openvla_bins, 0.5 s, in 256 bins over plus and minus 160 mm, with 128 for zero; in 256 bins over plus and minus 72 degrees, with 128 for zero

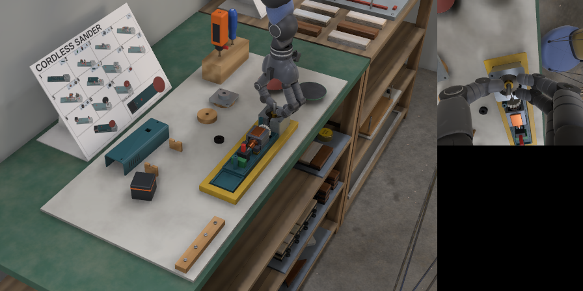R 167 -103 1822, 0 79 62, 71 44 -56, 20, tips 0 -22 159, 15 20 160, -15 20 160. Base. Camera 1158, 0 -77 -63

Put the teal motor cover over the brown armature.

125 121 121 128 129 129 36 128 127 128 128 130 128 128 130 128 128 128 128
